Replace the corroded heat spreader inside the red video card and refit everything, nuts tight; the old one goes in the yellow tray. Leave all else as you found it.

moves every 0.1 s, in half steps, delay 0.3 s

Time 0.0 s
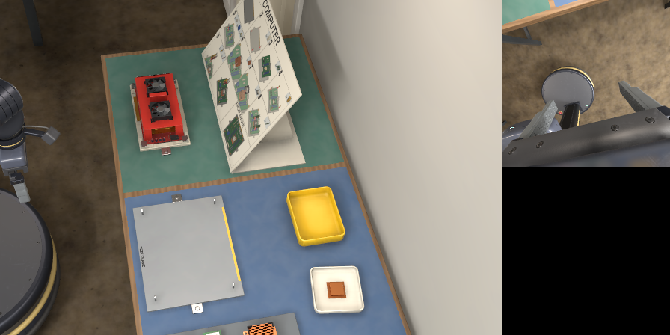C553 R398813475500600500525500403110e336718518

hold
B501498500
B505493500
B510487499
B515480498
B520474498
B524468498
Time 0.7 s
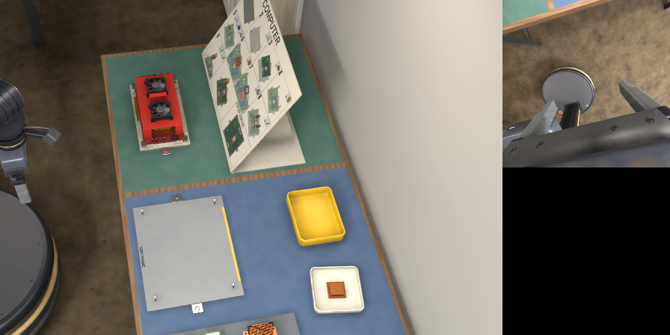C553 R399813474500600500525500403110e337718517

B528462498
B531457498
B534454497
B537450497
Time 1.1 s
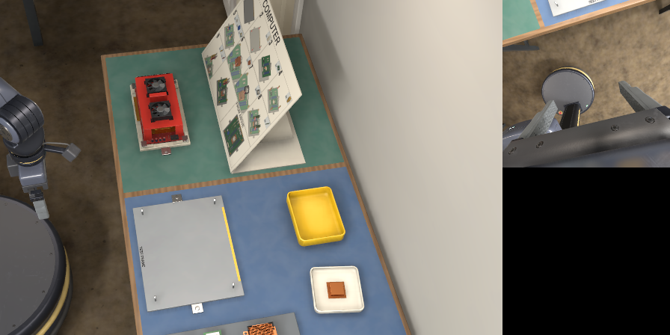C553 R412813464500600500525500403110e348718509

B539448497
B540445496
B541444496
B541444496
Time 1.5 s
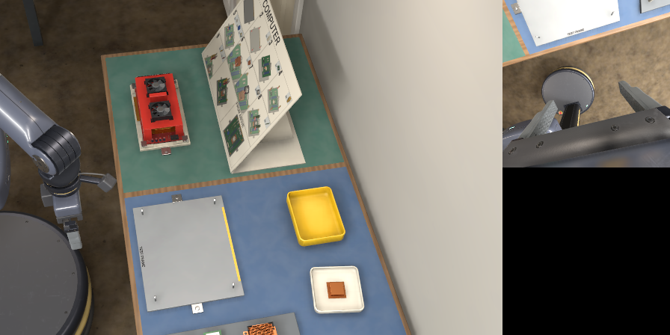C553 R432813446500600500524500403110e367718492

B541445497
B540446497
B539447497
B537449496
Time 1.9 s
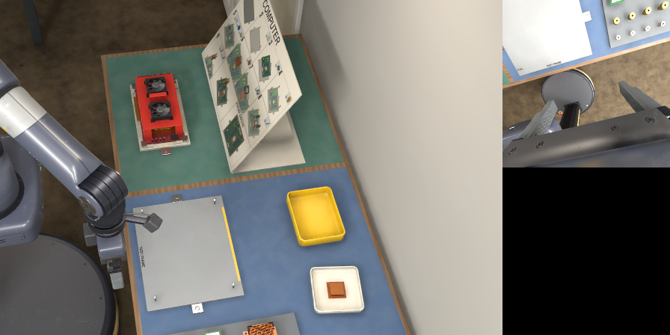C553 R455813425500600500523500403110e390718473

B535453497
B531458497
B527463498
B523468498
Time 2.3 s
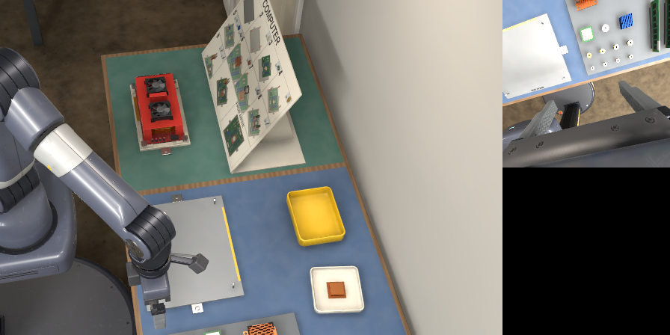C553 R476814406500600500522500402110e412718453

B520474498
B515481499
B510487499
B505493500
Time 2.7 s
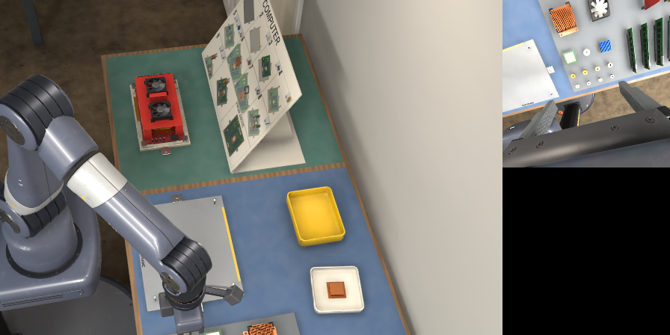C553 R490814392500600500521500402110e428718440

hold
hold
hold
hold
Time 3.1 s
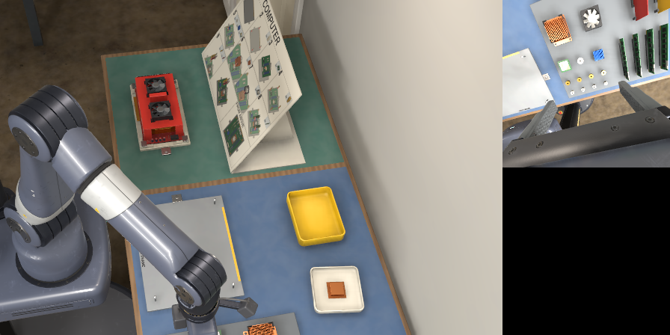C553 R495814388500600500521500402110e434718434

R499500502
R497500510501498498500
R496500522501496496500
R495498542504492493500
R494498561505490489500
